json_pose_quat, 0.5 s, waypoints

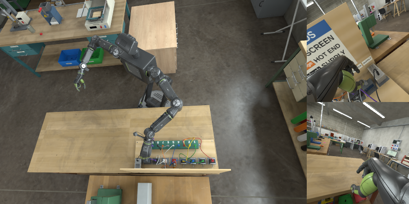R 499 -378 226, 42 45 -79, 88 0 47, 24, tips 15 20 124, 15 74 125, 6 43 74, -10 40 66, -21 39 59. L 606 495 178, 25 -7 -97, -87 -45 -20, 13, tips 15 -27 124, 15 -67 126, 6 -43 74, -10 -40 66, -21 -39 60. Base. Camera 584 828 1492, -26 -38 -89, -61 78 -15
{"right": {"position": [0.499, -0.378, 0.226], "rotation": [0.007, 0.627, 0.707, 0.327], "gripper": 0.024, "thumb": [0.015, 0.020, 0.124], "index": [0.015, 0.074, 0.125], "middle": [0.006, 0.043, 0.074], "ring": [-0.010, 0.040, 0.066], "little": [-0.021, 0.039, 0.059]}, "left": {"position": [0.606, 0.495, 0.178], "rotation": [0.039, -0.842, 0.523, -0.125], "gripper": 0.013, "thumb": [0.015, -0.027, 0.124], "index": [0.015, -0.067, 0.126], "middle": [0.006, -0.043, 0.074], "ring": [-0.010, -0.040, 0.066], "little": [-0.021, -0.039, 0.060]}, "base": [0.000, 0.000, 0.000]}

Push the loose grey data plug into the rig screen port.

{"left": {"position": [0.555, 0.442, 0.204], "rotation": [0.034, -0.744, 0.626, -0.233], "gripper": 0.012, "index": [0.015, -0.067, 0.125], "ring": [-0.010, -0.041, 0.066]}}
